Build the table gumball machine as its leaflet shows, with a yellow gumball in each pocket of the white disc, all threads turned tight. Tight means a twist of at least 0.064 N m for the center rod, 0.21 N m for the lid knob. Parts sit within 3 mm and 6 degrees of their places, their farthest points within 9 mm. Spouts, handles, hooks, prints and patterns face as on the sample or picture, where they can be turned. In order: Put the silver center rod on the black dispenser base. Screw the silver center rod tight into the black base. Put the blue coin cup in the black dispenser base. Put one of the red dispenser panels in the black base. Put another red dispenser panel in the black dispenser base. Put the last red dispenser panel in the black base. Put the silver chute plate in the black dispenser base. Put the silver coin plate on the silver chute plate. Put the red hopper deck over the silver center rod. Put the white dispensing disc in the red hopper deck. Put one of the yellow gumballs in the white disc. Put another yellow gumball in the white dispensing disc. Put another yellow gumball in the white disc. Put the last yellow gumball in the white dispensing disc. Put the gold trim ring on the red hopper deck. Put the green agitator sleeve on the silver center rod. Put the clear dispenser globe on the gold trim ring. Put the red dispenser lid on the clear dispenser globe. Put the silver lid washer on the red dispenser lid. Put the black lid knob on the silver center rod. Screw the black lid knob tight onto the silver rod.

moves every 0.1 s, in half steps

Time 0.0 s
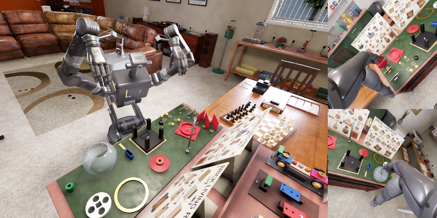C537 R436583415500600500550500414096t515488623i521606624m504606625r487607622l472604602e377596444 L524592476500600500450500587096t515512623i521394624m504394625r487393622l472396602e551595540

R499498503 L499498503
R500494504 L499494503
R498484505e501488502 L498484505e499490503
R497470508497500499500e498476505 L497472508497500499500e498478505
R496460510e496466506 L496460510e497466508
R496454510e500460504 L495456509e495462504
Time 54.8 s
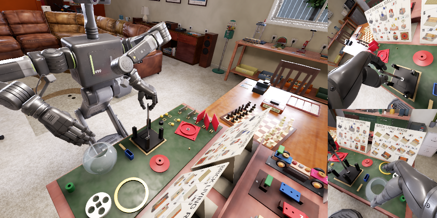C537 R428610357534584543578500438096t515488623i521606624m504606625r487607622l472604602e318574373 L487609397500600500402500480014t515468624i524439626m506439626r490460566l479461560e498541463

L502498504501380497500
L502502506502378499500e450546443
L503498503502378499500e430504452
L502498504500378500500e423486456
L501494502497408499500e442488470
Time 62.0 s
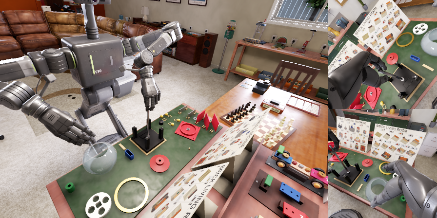C537 R429609357534584542578500438096t515488623i521606624m504606625r487607622l472604602e318575373 L488610398500600500451500587013t515468625i524439625m506439625r490459565l478461559e515542488

L499496498500382500500e442476414
L497498499500378500500
L498498501499376498500e424488406
L499500503502376499500
L501498502502376499500
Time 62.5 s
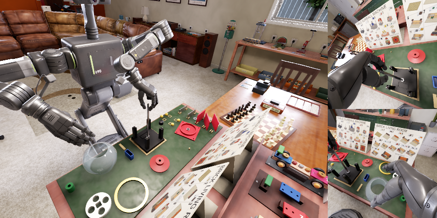C537 R428610357534584543578500438096t515488623i521606624m504606625r487607622l472604602e318575373 L487609398500600500400500503013t515468625i524439625m506439625r490459565l478461559e500539468

L501498502501378502500e458566422
L501498502500378500500e470590430
L502502504501378502500e458558442
L502502504503378501500e431510449
L502500504500378500500e420482455
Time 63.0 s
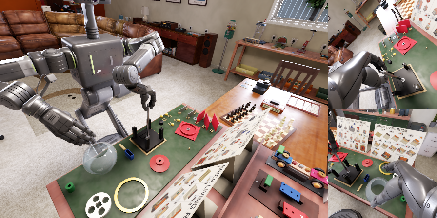C537 R429610357534584542578500438096t515488623i521606624m504606625r487607622l472604602e318574373 L488610398500600501438500422013t515468625i524439625m506439625r490459565l478461559e489550452

L498496501499404498500e437492468
L500494500497448499500
L499496503498484501500
hold
hold
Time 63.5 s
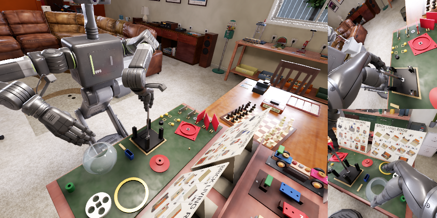C537 R429610357534584542578500438096t515488623i521606624m504606625r487607622l472604602e318575373 L488609397500600500477500403013t515468625i524439625m506439625r490459565l478461559e482549449

Lt500496500i500503500m500502500
L499500503500502500500t500494500i500505500m500505500
L502500504500504500500t500494500i500506500
L502498504500506500500t500494500i500506500m500505500
L502498504500508500500t500499499i499501499m500505500
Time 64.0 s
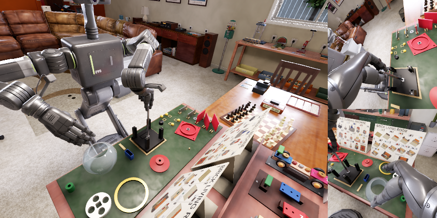C537 R429610357534584543578500438096t515488623i521606624m504606625r487607622l472604602e318575373 L488609397500600500474500403003t515463625i525444626m506444625r490459565l478461559e482549449

L500498504500518500500t500499499m500505500e507502501
L500500504501554502500t500493498i499505499m500500499e525500513
L498500505501592502500t501487496i499508498m500501498r500500499l501500499e550506527
L498498505500616500500t501484496i499509498m500502498r500500497l501500497e569514540
L500498504498622501500t501484495i498508497m500504498e576520546
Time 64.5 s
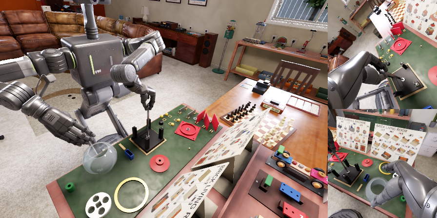C537 R428610357534584543578500438096t515488623i521606624m504606625r487607622l472604602e318575373 L487610398500600500422500438000t515460625i525445626m506446625r490459563l479461557e491549454

L500496504497624499500t501483494i497509497m500505498r500500497l501500497e557480552
L500496504499624498500t502483493i497510496m499506497r500500497e546452563
L500498504500624500500l500500498
L502498504500622500500r500500497l500500498
L503498503500622500500m500504498l500500498
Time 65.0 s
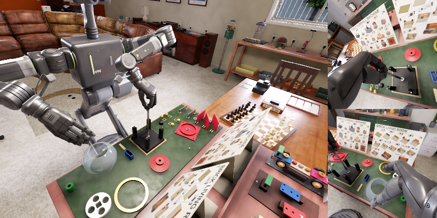C537 R428609357534584542578500438096t515488623i521606624m504606625r487607622l472604602e318575373 L487610398500600500403500526000t515458624i524447626m505448624r491459560l479461554e505544470

L505496502500624500500r499499497l500499498
L505496502501624502500e565528592
L504496500498620501500
L503496501498610501500r500499499l500499499e542536569
L502496499498600501500
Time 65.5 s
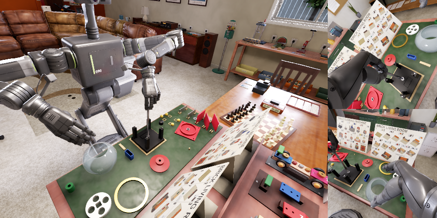C537 R429609357534584542578500438096t515488623i521606624m504606625r487607622l472604602e318574373 L488610399501600501471499596000t515458624i524447625m505448624r490459557l478459552e520551491

L501496497499592503500
L501496497499590503500r500499499l500499499
Re499500498 L499498498499588503500e508540499
L499498498499590503500
L497496499501594502500
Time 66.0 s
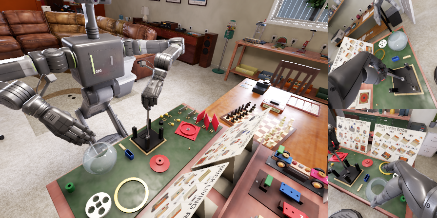C537 R429609357534584542578500438096t515488623i521606624m504606625r487607622l472604602e318574373 L489610399501600500552499585000t515458624i524447625m505449624r490457556l478458551e523561493

L497498499501600502500
L497498497501610502500e470540419
L495496498501618502500
L493496499501624502500
L494498500501624502500e424500387
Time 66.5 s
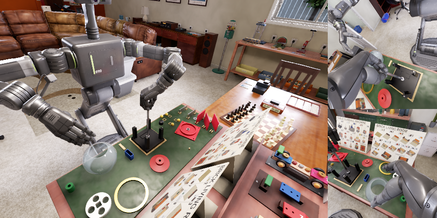C537 R429610357534584542578500438096t515488623i521606624m504606625r487607622l472604602e318575373 L489610398501600499598499518000t516458624i524447625m505449624r490457556l478458551e516571475

L492498501503626501500
L493496503503618501500e403478398
L493496503503580501500
hold
L494496507502508499500
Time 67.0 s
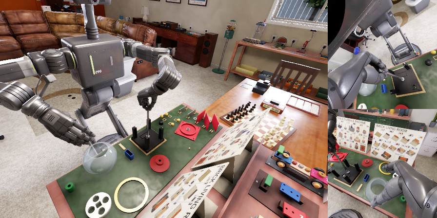C537 R429610356534584543578500438096t515488623i521606624m504606625r487607622l472604602e318575373 L489610397500600499584500445000t516459624i524447625m505449623r490457556l478458551e500568456

hold
hold
L500498504500500500500
hold
hold
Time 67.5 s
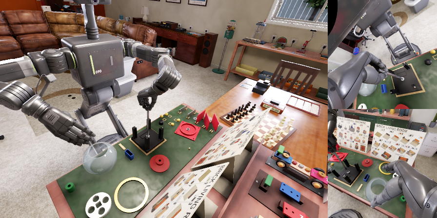C537 R428609357534584542578500438096t515488623i521606624m504606625r487607622l472604602e318575373 L489610397500600499583499445000t516458624i524447625m505449623r490457556l478458551e500568456

hold
L500498504500500500500
hold
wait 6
L496496506500498500500i497507497
L494496507502494499500t501490496i498504498m500501499r500500502l500501501
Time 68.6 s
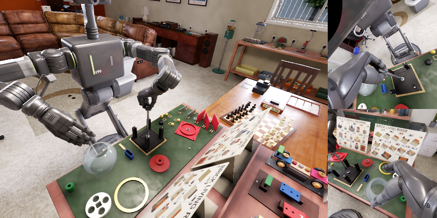C537 R429610357534584543578500438096t515488623i521606624m504606625r487607622l472604602e318575373 L489610397500600499584499446000t516458624i524447625m505449623r490457556l478458551e500568456

L494496507503484501500t500500499i499497499m501495501r500502506l501501502e508488508
L494496507503468501500t500508500i500491500m501490501r500502505l501502507
L494496507500434500500t500509500m501489502r500502507l500502505
L497498508500404500500t499509500i500493500m501490502
L502498506498384501500t500504500i500498500m500497501r500500504l500500502
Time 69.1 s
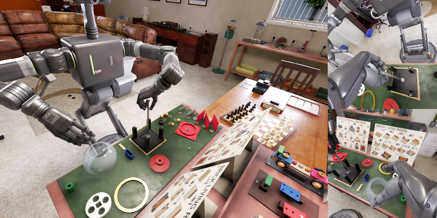C537 R428609357534584542578500438096t515488623i521606624m504606625r487607622l472604602e318574373 L488610398501600501600499491016t515469624i524437625m507437625r490460565l478461557e509567465

L503498503498378501500t500501500e574492608
L502496504498378501500m500501500l501500502
L498496505498382501500i500501500m500501500
Re499500503 L495496504498388501500e528450582
L497496503496398502500
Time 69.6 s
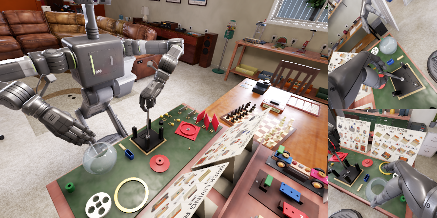C537 R429610357534584542578500438096t515488623i521606624m504606625r487607622l472604602e318575373 L488610398501600501563499578016t515469624i524438625m506438625r490460566l479461559e522562489

L499496503496408502500e496422541
L499498503498414501500
L499498503498418501500
L499496503498418501500
L499498503501418502500e474456480
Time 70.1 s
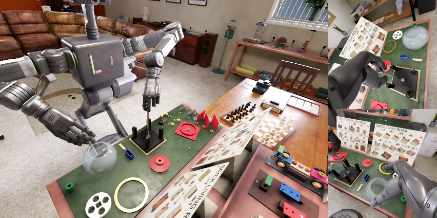C537 R429610357534584543578500438096t515488623i521606624m504606625r487607622l472604602e318575373 L488610398501600500504500600016t515469624i524438625m506438625r490460566l479461559e518543494

L499498503500416500500e487496469
L498498501500408500500e487510453
L500498500498394501500
L500496500498408501500
L500496500499448498500
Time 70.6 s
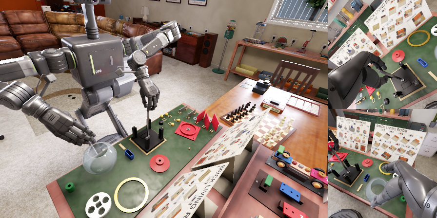C537 R429610357534584543578500438096t515488623i521606624m504606625r487607622l472604602e318575373 L487610398500600500430500571016t515469624i524438625m506438625r490460566l479461559e512541483

hold
L502498504
hold
hold
hold
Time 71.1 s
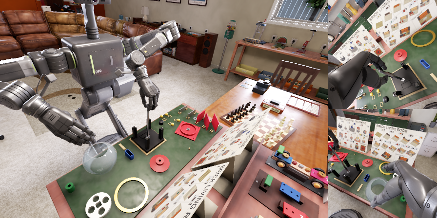C537 R429609357534584542578500438096t515488623i521606624m504606625r487607622l472604602e318575373 L488610398500600500428500569016t515469624i524438625m506438625r490460566l479461559e511540481

hold
hold
L501498502
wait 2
L498500501505500496500
L497500499511500491500
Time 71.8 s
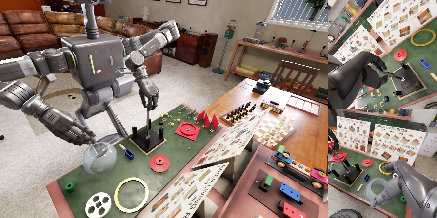C537 R429609357534584542578500438096t515488623i521606624m504606625r487607622l472604602e318575373 L487610398502600502428500569016t515469624i524438625m506438625r490460566l479461559e510540480

L497498497518500481500
L497498497523500477500e454480452
L495500498528500473500
L495500498528500473500
L497500497527500471500
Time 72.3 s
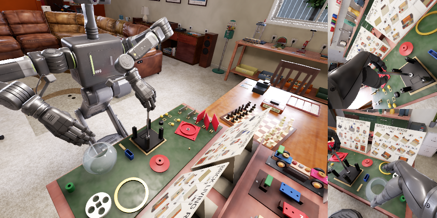C537 R428610357534584543578500438096t515488623i521606624m504606625r487607622l472604602e318575373 L487610397521595523428500569016t515469624i524438625m506438625r490460566l479461559e500537469

L497500497527500471500e451510447
L497502497528500473500e458524446
L497504497528500473500e462536446
L497504497528500473500e462536451
L495504498528500473500e463540455
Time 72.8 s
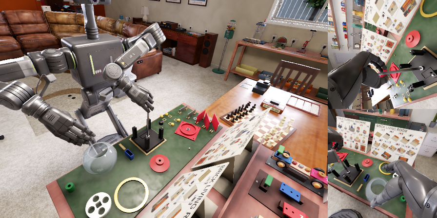C537 R429610357534584542578500438096t515488623i521606624m504606625r487607622l472604602e318575373 L487610397540581542428500569016t515469624i524438625m506438625r490460566l479461559e490542457

L497502497521500478500
L497500499515500485500e478528473
L499498503508500492500
L500498504503500497500
hold
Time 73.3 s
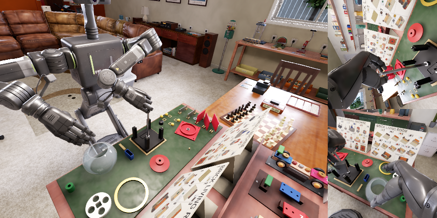C537 R429609357534584542578500438096t515488623i521606624m504606625r487607622l472604602e318575373 L487610397549571551428500569016t515469624i524438625m506438625r490460566l479461559e486547452

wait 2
Lt500496500i500504500m500505500
L501500502e503512497
Li500504500m500505500e506514498
Lt500497500i500504500m500500499
Lt500497500i500504500
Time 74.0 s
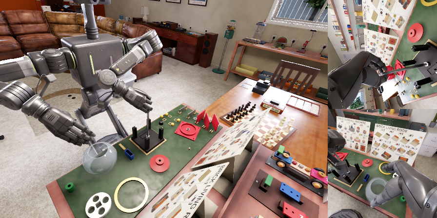C537 R429609357534584542578500438096t515488623i521606624m504606625r487607622l472604602e318575373 L487610397549571551428500569007t515465624i524443625m506442626r490460566l479461559e487549451

Lt500497500i500505500
Lt500501500i500502500
Lt501492497i499504498m500504499r500500499
Lt501485495i498506497m499507498r500500497l500500497
Lt502483493i498508496m499509496
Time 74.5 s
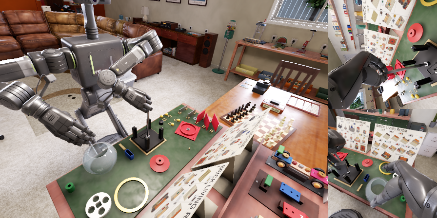C537 R429610357534584543578500438096t515488623i521606624m504606625r487607622l472604602e318575373 L487611397549571551428500569002t515462623i524447625m506442625r490460565l479461558e487549451

Lt502482493i498508497m499509496r500500497l501500497
L502498504500502500500m500510495r500500497l501499498e504508500
L502498504500508500500r500500497l501499498e510510502
L500498504500514500500t501482493m500511495r500500497l500500498e516510506
L498498505500524500500i498507497r500500497l500500498e527514512
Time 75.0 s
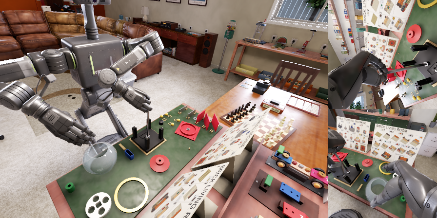C537 R429610357534584543578500438096t515488623i521606624m504606625r487607622l472604602e318575373 L487610397552571548432500574000t516460623i524448624m507443625r490460560l479460554e489550452

L499498507500534500500e538520519
L499498507500540500500r500499498l500499498e548528525
L499498507500542500500t501481492i498508497m499512494r500499498
L499498507500544500500
L499498509500544500500t501478490i498509496m498513493r499499499l500499499
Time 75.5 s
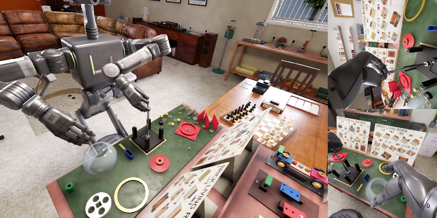C537 R429609357534584542578500438096t515488623i521606624m504606625r487607622l472604602e318575373 L486610397565571528461500592000t516461623i524449625m507443625r491459557l479459551e499553459

L499498509500544500500t502475488i497510495m498515492
L499498509500544500500t502473487r499499499e540508539
L501498508500544500500i497511495m499516491r500499499e542510543
L501498508500544500500t501474488r500498499e538506545
L503498507500542500500e535496548
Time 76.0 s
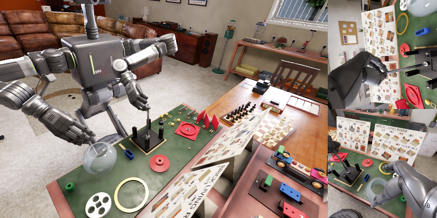C537 R428610357534584542578500438096t515488623i521606624m504606625r487607622l472604602e318575373 L486610398571571502498500600000t516458623i523448624m501445624r490457556l478458551e509554470

L503498507500542500500e534496551
L504498505498534501500
L503498501498520501500t499477489i497512495
Li497513494m505515491
L504498498
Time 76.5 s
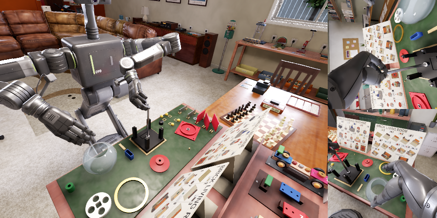C537 R428609357534584542578500438096t515488623i521606624m504606625r487607622l472604602e318575373 L486611399569571488517500599000t516458623i524451624m500445625r490457556l478458551e515554478

hold
L504498498500502500500t498477488i496509495m505516490
L504498500500514500500
L505498502499528498500
L506498504497538499500t497477489m504517490
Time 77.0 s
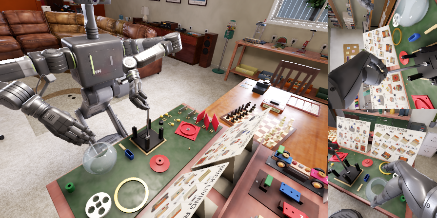C537 R428609357534584542578500438096t515488623i521606624m504606625r487607622l472604602e318575373 L486611399568571482526499597000t516457622i524451623m501445625r490457556l478458551e517554482

L506498504498542501500
L506498504500542500500
L505500502500542500500t495477489m501517490e517498551
L505500502500542500500
L505500502500538500500
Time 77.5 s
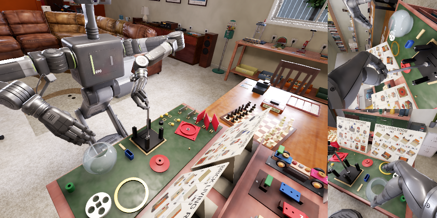C537 R428609357534584542578500438096t515488623i521606624m504606625r487607622l472604602e318575373 L486610399557570457560500580000t516459623i524452623m505444625r490457556l478458551e522554495

L504500500500526500500
L504500498
hold
hold
L500498500
hold
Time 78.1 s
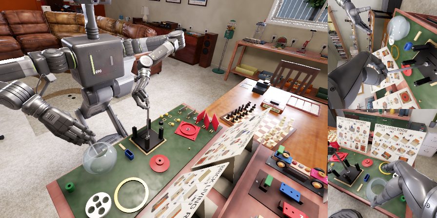C537 R428609357534584542578500438096t515488623i521606624m504606625r487607622l472604602e318575373 L486610399553570453567500575000t516459623i524451623m505444625r490457556l478458551e523554499

hold
Lt494476488i496509496m500516490
Lt496485494i498506498m500510495
Lt500498499i500501499m501502499
Lt501501500i501499500m502499500
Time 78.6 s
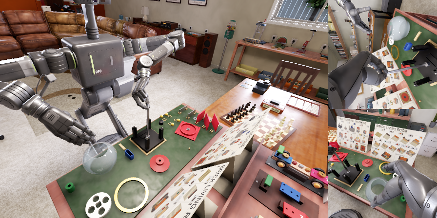C537 R428609357534584542578500438096t515488623i521606624m504606625r487607622l472604602e318575373 L486610399553570453566500575000t516460624i524452624m504444625r490457556l478458551e523554499

Lt500501500i500498500m501499500
Lt499501500i500498500m501498500
Lt499501500i501497500m500497500
L503500501t499504500i501493501m500495500r500502502l500501502
Lt498506500i500492501m501497500r500501504l500501503
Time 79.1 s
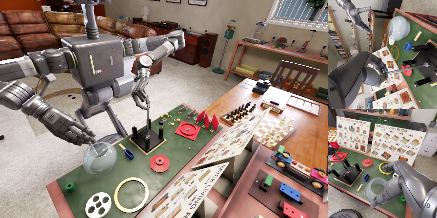C537 R428609357534584542578500438096t515488623i521606624m504606625r487607622l472604602e318575373 L486610399553570453566500575004t517463624i525448624m505441625r490457556l478458551e523554499

Lt498506500i499493501r500502507l501502506
Lt499503500l500501504
L501500502500498500500i499497501r500500503l500500503
L500500500500490500500t500499500r500500502l500500502
L501500497500480500500r500501503
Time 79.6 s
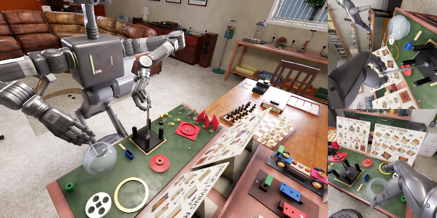C537 R429609357534584542578500438096t515488623i521606624m504606625r487607622l472604602e318575373 L487610399554571454566500576015t515469624i524439625m506438625r490459563l478460557e523554498

L498498496500470500500
L498498496498464501500l501500501
L497498497498460501500
L498498496500458500500
L498496496500458500500l500501501e470490439
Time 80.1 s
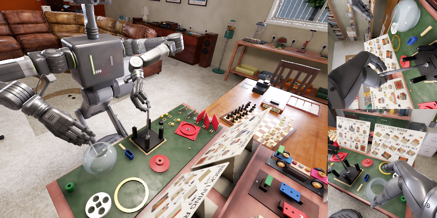C537 R428610357534584542578500438096t515488623i521606624m504606625r487607622l472604602e318575373 L487611398564571470542500591015t515468624i523438625m506438625r490460566l479460559e520556487

L499498498500460500500
L499498498499460498500
L500498496499458498500
L500498496500458500500
L500498496500458500500
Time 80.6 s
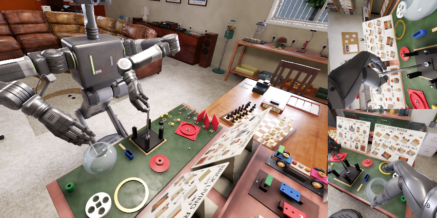C537 R428609357534584542578500438096t515488623i521606624m504606625r487607622l472604602e318575373 L487610398571571496505500600015t515468624i523438625m506438625r490460566l478461560e512555474

L501498497500460500500e462496451
L501498497500460500500
L501498497500460500500
L501500497500458500500
L501498497500458500500
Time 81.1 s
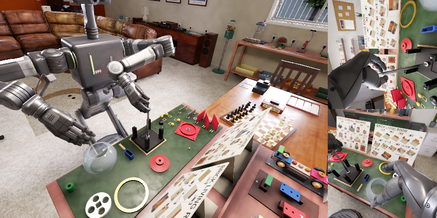C537 R428610357534584542578500438096t515488623i521606624m504606625r487607622l472604602e318575373 L487611397567571521471500596015t515468624i523438625m506438625r490460566l478461560e504556463

L501498497500458500500
Re497500499 L503496497499460498500e469534463
L503498497499460498500
L504500498500460500500
L504498498500462500500e463506470
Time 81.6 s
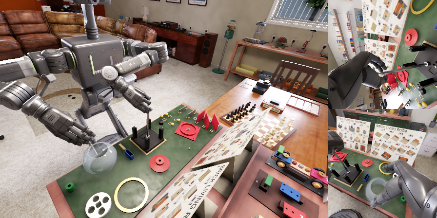C537 R429609357534584542578500438096t515488623i521606624m504606625r487607622l472604602e318575373 L487610397556571543439500580015t515468624i523438625m506438625r490460566l478461560e497562454

L502498499500470500500e466488475
L502498499499480498500
L501498502500490500500
L502498504
hold
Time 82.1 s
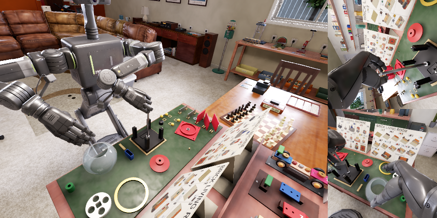C537 R428610357534584542578500438096t515488623i521606624m504606625r487607622l472604602e318575373 L487610397549571551428500569015t515468624i523438625m506438625r490460566l478461560e492561451

hold
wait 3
L502498504
hold
hold
hold
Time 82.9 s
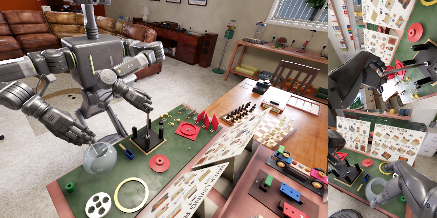C537 R429610357534584542578500438096t515488623i521606624m504606625r487607622l472604602e318575373 L487610397549571551428500569015t515468624i523438625m506438625r490460566l478461560e492560452

Lt500497500i500505500m500504500
Lt500496500m500505500
Li500506500m500505500
Lt500496500i500506500m500505500
Li500504500m500500499
